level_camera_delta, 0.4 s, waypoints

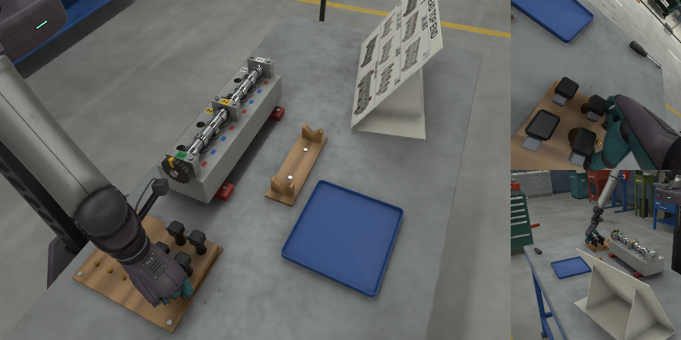R -207 680 298, -24 96 16, 79 29 -53, 36, tips 15 11 112, 15 82 114, 6 43 74, -10 41 66, -22 39 59. Base. Camera 1568, -4 76 65, 100 5 0

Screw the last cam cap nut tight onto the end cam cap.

R485501466500500500501t500500500i500502500m500500500r500500500l500500500 B500500500
